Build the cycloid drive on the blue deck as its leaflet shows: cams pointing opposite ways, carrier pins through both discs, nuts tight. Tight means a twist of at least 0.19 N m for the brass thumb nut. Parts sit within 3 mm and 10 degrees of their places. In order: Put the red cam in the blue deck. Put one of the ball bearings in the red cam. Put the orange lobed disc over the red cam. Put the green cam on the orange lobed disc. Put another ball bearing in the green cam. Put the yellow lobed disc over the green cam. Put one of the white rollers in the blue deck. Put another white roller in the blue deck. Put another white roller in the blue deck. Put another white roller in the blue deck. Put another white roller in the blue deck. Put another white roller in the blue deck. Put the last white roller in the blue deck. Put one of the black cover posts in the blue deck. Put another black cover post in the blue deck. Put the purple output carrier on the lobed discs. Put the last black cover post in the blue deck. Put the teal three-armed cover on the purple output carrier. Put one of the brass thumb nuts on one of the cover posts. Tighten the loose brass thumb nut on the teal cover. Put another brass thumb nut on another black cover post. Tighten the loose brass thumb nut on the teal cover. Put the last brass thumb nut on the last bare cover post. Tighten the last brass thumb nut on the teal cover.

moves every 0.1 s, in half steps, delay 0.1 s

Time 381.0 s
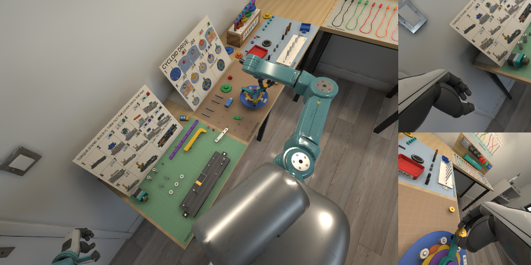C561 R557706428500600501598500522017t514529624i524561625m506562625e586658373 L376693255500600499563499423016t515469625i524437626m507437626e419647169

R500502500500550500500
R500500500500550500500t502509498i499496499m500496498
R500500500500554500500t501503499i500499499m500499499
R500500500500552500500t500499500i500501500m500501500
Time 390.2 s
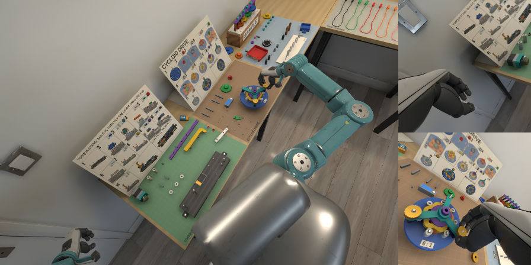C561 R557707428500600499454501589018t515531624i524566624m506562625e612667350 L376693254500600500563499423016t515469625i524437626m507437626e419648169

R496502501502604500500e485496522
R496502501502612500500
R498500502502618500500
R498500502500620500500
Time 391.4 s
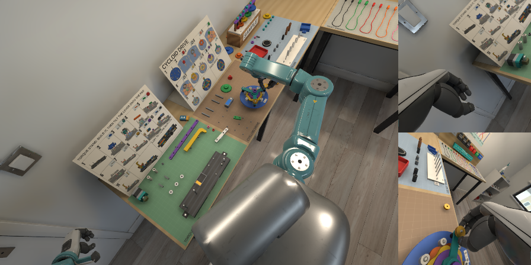C561 R557707427500600499600500510013t509534623i523565624m506558624e584657375 L375693254500600500563499423016t515469625i524437626m507437626e419648169

R499502508502536500500m500497499e472484514
R501502508502542500500t505505499i500498500m500498500
R501502510502554500500t499500500i500500499m500501500
R503502510502534498500t499499500i500501500e469474510 Le498500500
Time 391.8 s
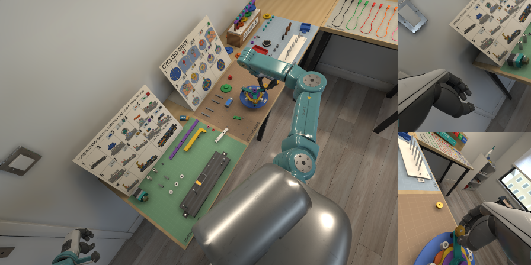C561 R557707427500600500598500479014t509533623i523565625m506559624e577653377 L376693254500600500563499423016t515469625i524437626m507437626e420647169

R501502508502488498500t501498500i500502500m500502500e504496499
R503502506500440500500i500503500m500502500
R503504504500402502500t503497500i500503500m500502500
R501502504500382502500t503497500i500503500m500503499
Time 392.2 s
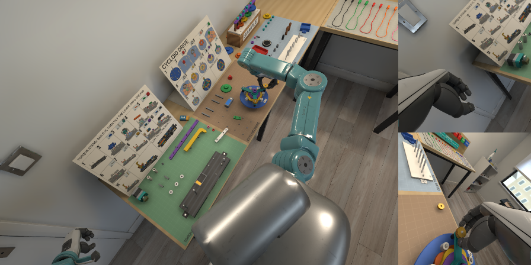C561 R557707428500600500599500513020t508530623i523568624m506562625e584656374 L375693255500600500563499423016t515469625i524437626m507437626e419648169

R500502500500378500500t502497500i499500500
R500502500502376500500i500498500m500502499
R502502500502376500500i500496500m500501500
R502502500502376500500m500499500e568550428
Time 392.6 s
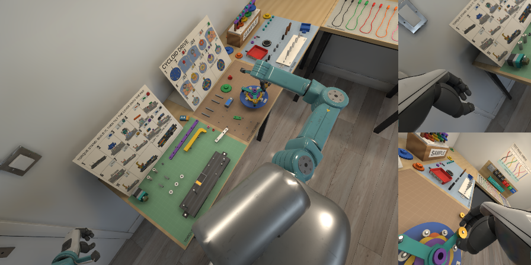C561 R557707428499600500553501585023t511527623i523567625m506565624e602668362 L376693255500600500563499423016t515469625i524437626m507437626e419648169

R500500500502376500500t500498500i500499500m500502501e555544431
R500500500502378500500t502498500i500502500m500503501
R502500500500384500500t502498501e533488463
R502500500500392502500t503499501i500502501m501502501e524456484
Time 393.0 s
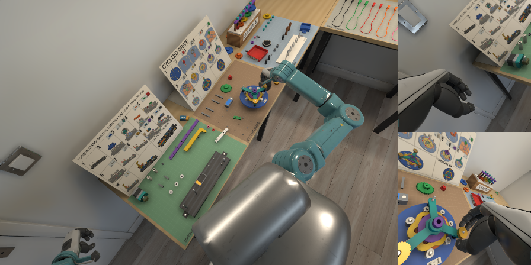C561 R557708428501600499469501595027t512525623i523567625m506567625e611672351 L376693255500600500563499423016t515469625i524437626m507437626e419648169

R500498502500398502500t503499501m501502501
R501496504502400502500i500501500
R500498502500396502500m500501500e466500541
R500500502500392502500
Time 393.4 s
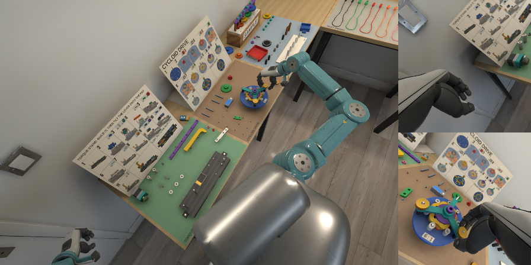C561 R557707428500600499413501549029t515524624i523569625m507569625e608668355 L376693255500600500563499423016t515469625i524437626m507437626e419648169

R498500502500386502500
R498500498500380500500i501499500
R501500494500390498500t500506500i502500500m500495500
R502500488498412498500i503501500
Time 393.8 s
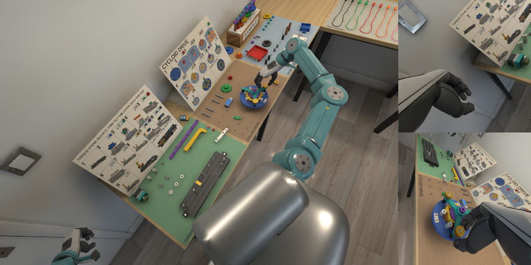C561 R556707431499600501404499472030t515525625i520573625m506568625e591660371 L375693255500600499563499423016t515469625i524437626m507437626e419648169

R508500483497442496500m500495500
R511500480495470495500t500504500m500495500
Rt500504500m500495500
Rt500504500m500494500
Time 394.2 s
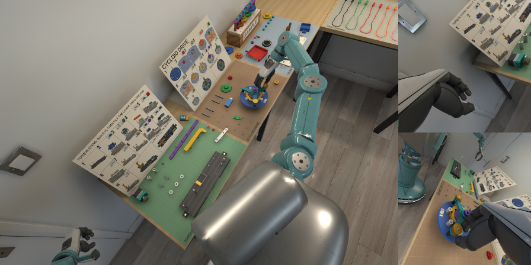C561 R555707431498600502413499450021t515532625i518571625m506564626e581656376 L375693255500600499563499423016t515469625i524437626m507437626e419648169

Rt500504500m501494499
Rt500505500m501494499
Rt500500499m501494499
Rt501499500m500495500
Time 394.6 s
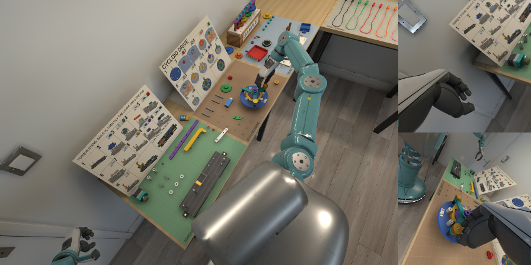C561 R555707431498600502413500450014t514535625i518572625m506557625e581656376 L375693255500600499563499423016t515469625i524437626m507437626e419648169

Rm500495500
Rm500495500
Rt501503499i506501500m500500499
Rt501507498i506499500m500499499
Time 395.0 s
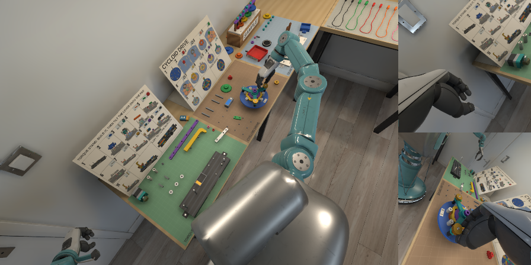C561 R555707431498600502413500450013t515534624i517572625m506552625e581656376 L375693255500600499563499423016t515469625i524437626m507437626e419648169

Rt501512496i506496499m500498497
Rt502512496i505495499m500497498
hold
R515498476493504497500
R515498478493524497500
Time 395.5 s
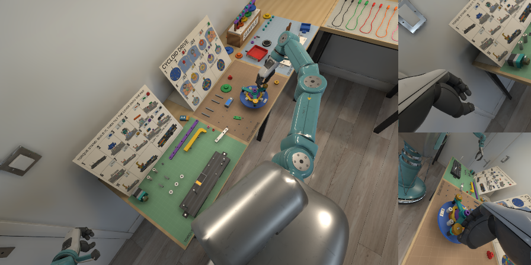C561 R555707431498600502413499451007t513539623i518572625m506550623e582657375 L375694255501600499563499423016t515469625i524437626m507437626e419648169

R517498477493550497500
R515498478495578497500t504508498
R511498480495598497500t506508498e600554423
R506498485496606499500e584552423
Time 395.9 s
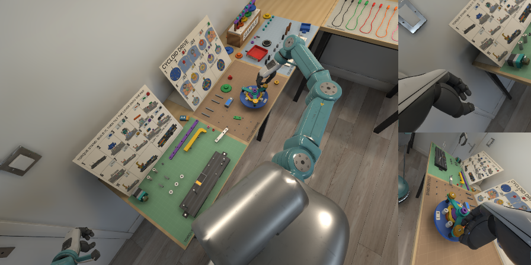C561 R557707430500600501400500493008t508538623i521573625m506550623e600664364 L376693255500600499563499422016t515469625i524437626m507437626e419648169

R500500486498606500500t508509498i501496500m500498500e568540428
R496498486500606502500e555524435
R494498487500604502500e543506447
R492498489500600502500e527492466
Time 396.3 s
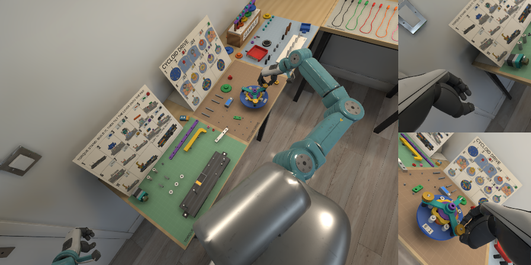C561 R559707429501600500424501565004t508540622i523568625m506550623e611669352 L376693255500600499563499422016t515469625i524437626m507437626e419648169

R489498492500600502500e514488486
R487498494502604502500e499490508
R485498496502602502500t506505498e484490527
R486496500504584501500t502501500i500499500m500500499
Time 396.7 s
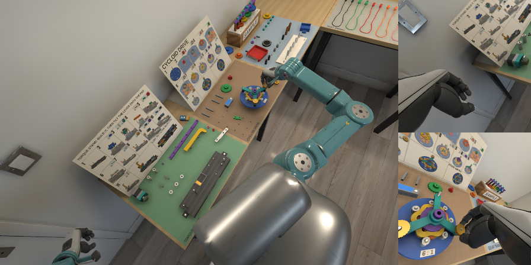C561 R559707428501600498487502599003t508541622i523568625m506550623e611667352 L376693255500600499563499422016t515469625i524437626m507437626e419648169

R486496502504554501500t500499500i500501500m500501500
R486496502504508501500t501499500i500502500m500502500
R488496502502464502500t502498500i500504500m500503501
R488496502500428502500t503498500i500504500m500504501e520512473
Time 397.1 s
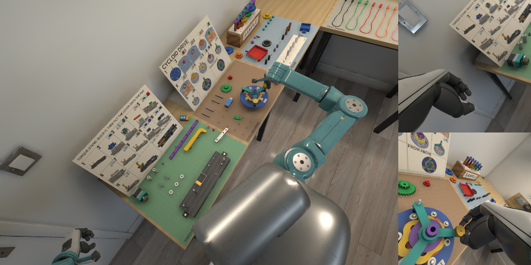C561 R559707428500600499513501599005t506539622i523569625m505550623e610666354 L376693255500600499563499423016t515469625i524437626m507437626e419648169

R488496502502406502500t504490501i500507500m500512501e519516475
R488498500503398504500t507485502i500507501m501519502e514512482
R490496499503398504500t509485502i501504501m501520502e498506502
R494498499502400502500t506492501i501500500m502517501e485504520
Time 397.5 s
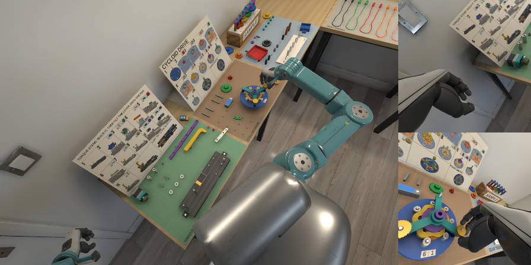C561 R557707428500600499450501587028t511528624i523577625m506565624e612668351 L376693254500600500563499423016t515469625i524437626m507437626e419648169

R498498500502402502500t502499501i501498500m501505501
R500498502502418502500t500502500i500497500m500498500
R498498502502438502500i500496500m500494500
R498500500500464500500i500495500
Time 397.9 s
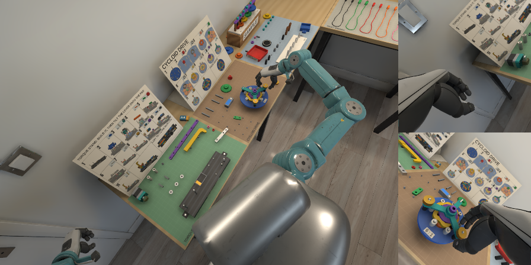C561 R557707428499600500408499540034t515524624i524575626m507572625e606667357 L376693255500600499563499423016t515469625i524437626m507437626e419648169

Ri500495500m500498500
hold
hold
hold
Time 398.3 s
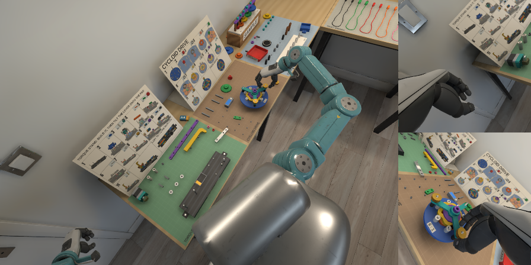C561 R557707428499600500405500530030t515525624i524570626m507569625e605666358 L376693255500600499563499423016t515469625i524437626m507437626e419648169

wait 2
R502500500
Rt500502500m500497500
Rt500504500m500495500
Rm500495500
Rt500504500m500495500
